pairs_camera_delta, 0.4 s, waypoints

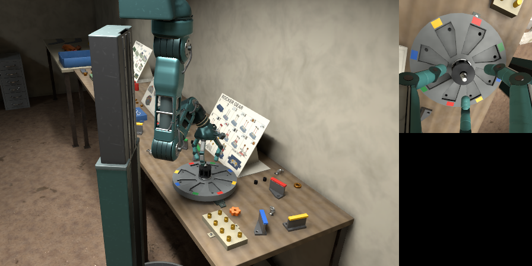R 25 112 1505, -1 97 25, -96 6 -28, 78, tips 0 -47 152, 40 23 153, -41 24 152. Base. Camera 878, 3 -90 -42

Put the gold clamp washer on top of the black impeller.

position x=+47 y=-81 z=-44 rotation rx=-1.1 ry=-0.6 rz=+0.2 grip=+1 thumb thumb_x=+0 thumb_y=+0 thumb_z=+0 index index_x=+0 index_y=+1 index_z=+0 middle middle_x=+0 middle_y=+0 middle_z=+0 | base forward=+0 left=+0 turn_left=+0.0
